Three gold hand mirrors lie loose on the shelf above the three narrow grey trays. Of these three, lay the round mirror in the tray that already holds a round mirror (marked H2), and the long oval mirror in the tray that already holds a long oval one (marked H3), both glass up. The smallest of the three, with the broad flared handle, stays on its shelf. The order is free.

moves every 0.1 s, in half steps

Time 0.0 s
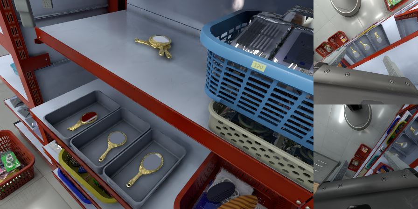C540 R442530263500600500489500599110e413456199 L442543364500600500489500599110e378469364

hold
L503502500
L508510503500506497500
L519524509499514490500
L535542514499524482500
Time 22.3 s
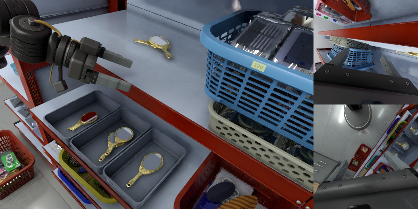C540 R442530263500600500489500599110e413456199 L494569358594533510489500599093e386581383

L571484579500460497500
L567484580501460499500
L556488576500460500500
L544492576497462503500
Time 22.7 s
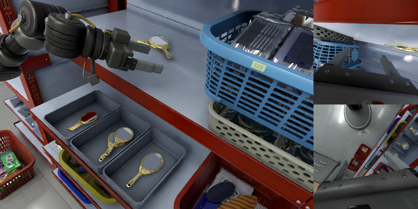C540 R442530263500600500489500599110e413456199 L507565374588532535463500593093e398582377

L529496571496464504500
L517500566494464505500
L503504562491466508500
L496504558490468509500
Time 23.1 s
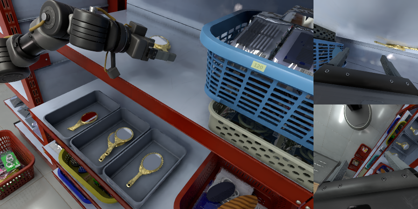C540 R442530263500600500489500599110e413456199 L512565388576537554442502581093e406580374

L492504556490470509500
L490506555490470509500
L487506555488470508500
L487506555487470509500
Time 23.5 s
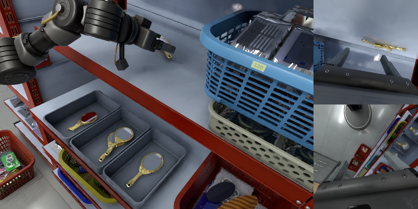C540 R442530263500600500489500599110e413456199 L510566399561546565426504567093e412577371

L486504553488470511500
L488504552490470509500
L488504552490470509500
L488504552490470509500
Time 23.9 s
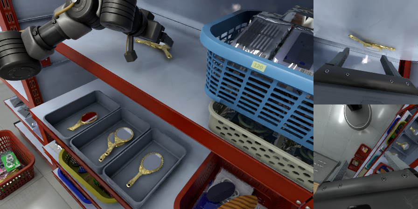C540 R442530263500600500489500599110e413456199 L507567410543555571413504550093e417571370

L488504552490470509500
L488504549491472508500
L489502542493474507500
L491502532494480505500
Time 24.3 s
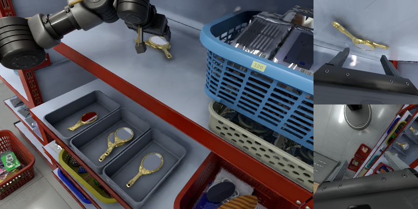C540 R442530263500600500489500599110e413456199 L505568421525562574405501531093e422562369

hold
L497498506499496501500
hold
hold
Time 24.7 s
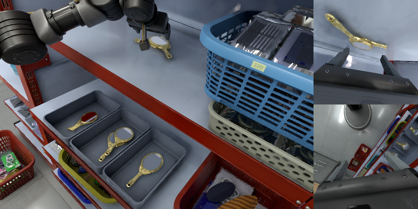C540 R442530263500600500489500599110e413456199 L504568423520564574404500526093e423559369

hold
L515508519
L528516537
L532524544
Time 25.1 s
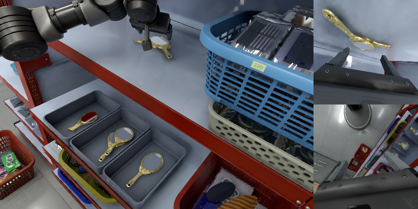C540 R442530263500600500489500599110e413456199 L507570426520564574403500526093e425556368

L528528537
L517528525
L508522512
L501514501
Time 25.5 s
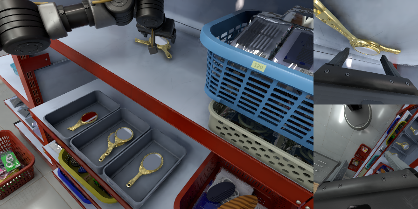C540 R442530263500600500489500599110e413456199 L511575432520564574404500526093e428552366

hold
hold
L500500500500502500472
hold
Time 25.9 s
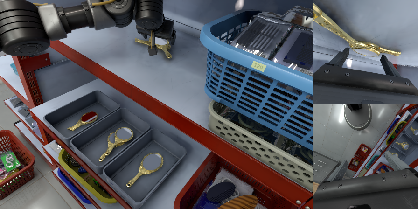C540 R442530263500600500489500599110e413456199 L511576432521564574404500527093e428552366

hold
hold
L499496499
L499484496
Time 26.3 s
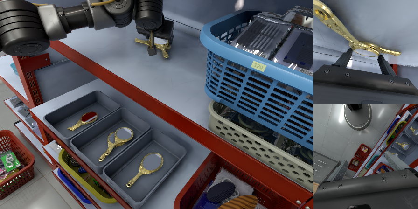C540 R442530263500600500489500599110e413456199 L511576432521564574404500527075e427553367

L495470488
L483466472
L469468460e478528514
L468478462e481530512
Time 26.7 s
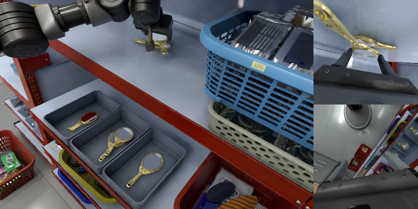C540 R442530263500600500489500599110e413456199 L508570427521564574404500528075e425555369

L473484470
L484494482
hold
hold
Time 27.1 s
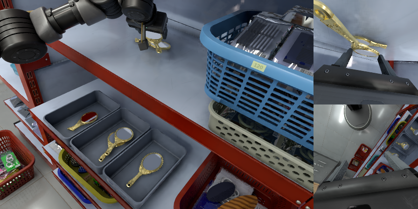C540 R442530263500600500489500599110e413456199 L504568423521564574404500527075e423559369

hold
hold
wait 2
L499496499
hold
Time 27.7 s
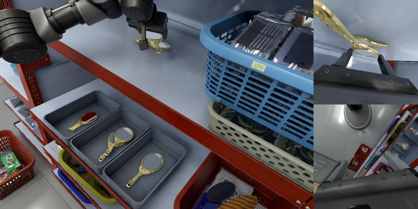C540 R442530263500600500489500599110e413456199 L504568423521564574404500527075e423559369

hold
hold
L507496481503508497500
L515494460506518495500
L520490439509528492500
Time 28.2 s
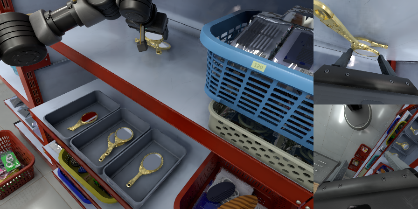C540 R442530263500600500489500599110e413456199 L506568420526562574406501533075e422562369

L522488429510532491500
L524486425513534491500
L525486423513536491500
L525488423512536489500
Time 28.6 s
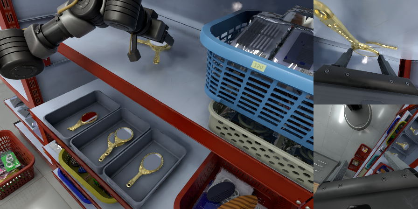C540 R442530263500600500489500599110e413456199 L510565405547553570416503554075e419571368

L527488422512536489500
L527488422512536489500e486518502
L524486419513536491500
L518490416513536491500
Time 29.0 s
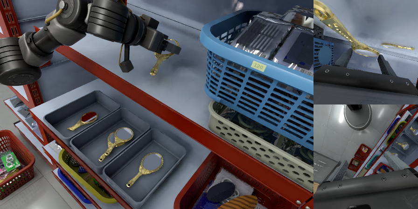C540 R442530263500600500489500599110e413456199 L516563389567544560432503574075e416576368

L511494411510538491500
L496502406509538489500
L479510400508536490500e469540498
L460520396506534492500e466546493
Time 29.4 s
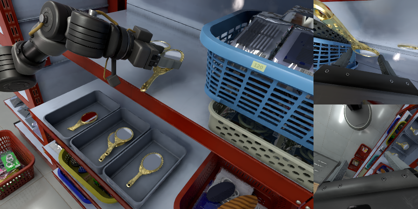C540 R442530263500600500489500599110e413456199 L515563370583535543454501589075e411583368

L447526397503532494500e468552486
L441532399502530496500e467552484
L440534401502526496500e467546487
L441542405500524497500
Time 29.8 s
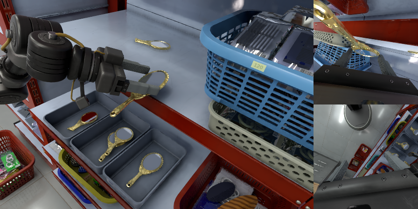C540 R442530263500600500489500599110e413456199 L504569349592531525473500596075e405593365

L448556412499520501500
L469580433497510511500
L492600459495498521500
L515612487492486526500
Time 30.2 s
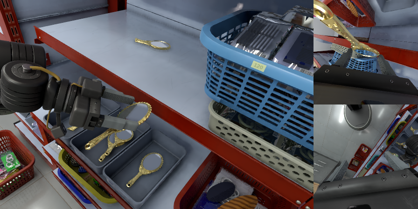C540 R442530263500600500489500599110e413456199 L497584335591537517481501598075e400601361

L529614506491478529500
L536612522491474529500
L537606529492474526500
L541602539493472522500
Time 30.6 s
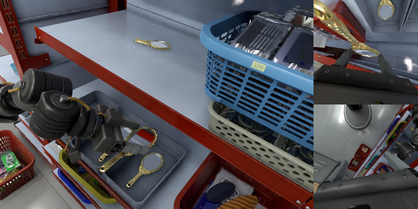C540 R442530263500600500489500599110e413456199 L503607338578555528465502594075e402603357

L543598550493468519500
L548588565495464513500
L550580573497464506500
L551572580500462503500e548454502
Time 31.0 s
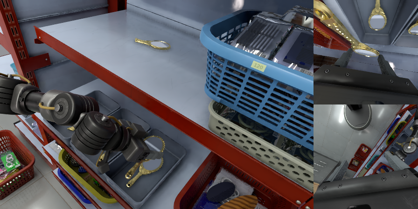C540 R442530263500600500489500599110e413456199 L513626350564564543444500583075e409595359

L546568577500466500500
L533568557500474500500
L520572534499486499500
L508574512499494499500
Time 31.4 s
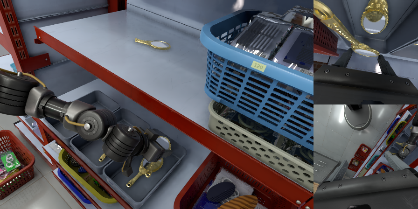C540 R442530263500600500489500599110e413456199 L520641361555564554430500571075e417592355

L503568506
L500556500
L500544500
L500532500
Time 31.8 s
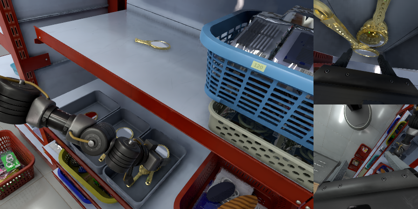C540 R442530263500600500489500599110e413456199 L520653362554564554429500571075e419594351

L499522499
L499512499
hold
hold
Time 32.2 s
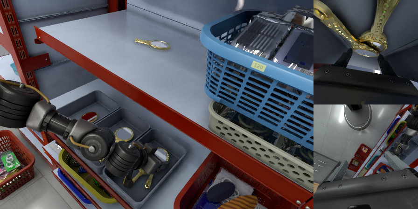C540 R442530263500600500489500599110e413456199 L520656362554564554429500571075e419595349

hold
L499498501500500500512
hold
hold
hold
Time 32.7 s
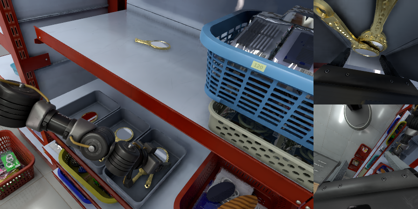C540 R442530263500600500489500599110e413456199 L520656362555564554429500571087e419595350

L500500500
hold
L497490497
L493468493e495490518
L487448485e490488528
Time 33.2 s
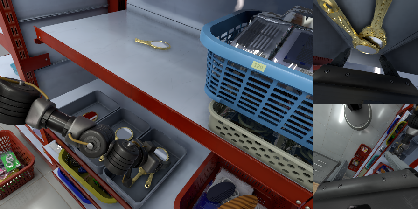C540 R442530263500600500489500599110e413456199 L519652361554564554429500571087e418594351

L481434476
L476430465
L473430449
L469440433501500501509
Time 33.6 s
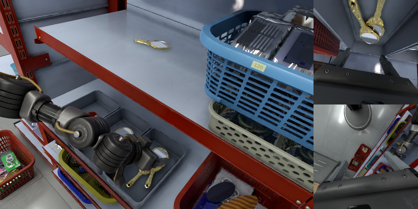C540 R442530263500600500489500599110e413456199 L514639353555564554430500571087e415594356

L469448421
L470456414500500500518
L473460411
L477468421500498500505
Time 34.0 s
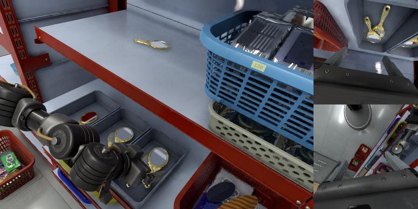C540 R442530263500600500489500599110e413456199 L509629336555564554430501571109e415598351

L483478440
L489486464
L497494484
hold
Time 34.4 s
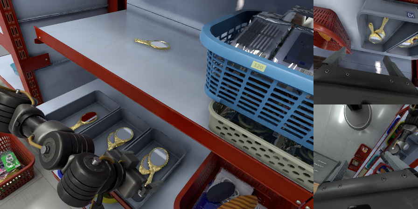C540 R442530263500600500489500599110e413456199 L507627330554564554429500571110e416599348

hold
hold
hold
hold
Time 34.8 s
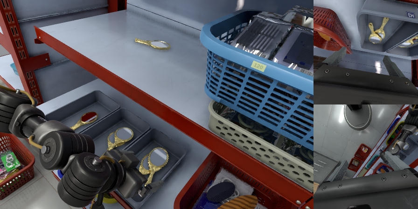C540 R442530263500600500489500599110e413456199 L507627330554564554429500571110e416599348

hold
hold
hold
hold
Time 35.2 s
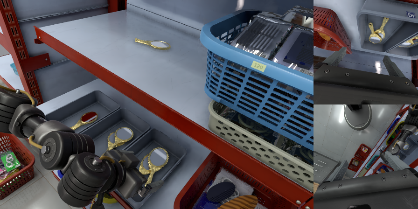C540 R442530263500600500489500599110e413456199 L507627330554564554429500571110e416599348

done
